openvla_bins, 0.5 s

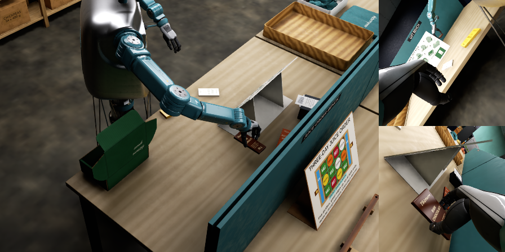R 270 64 1904, 12 79 60, 65 -52 55, 50, tips 15 13 124, 21 79 126, 4 79 125. L -86 -419 2330, 22 72 66, -62 -42 66, 32, tips 15 -23 124, 21 -70 125, 4 -70 125. Base. Camera 2300, 4 -70 -71

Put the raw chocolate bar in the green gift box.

128 128 128 128 128 128 94 128 128 128 128 128 128 128 128 128 128 128 128 128 128 128 85 128 128 128 128 128 128 128 128 128 112 118 116
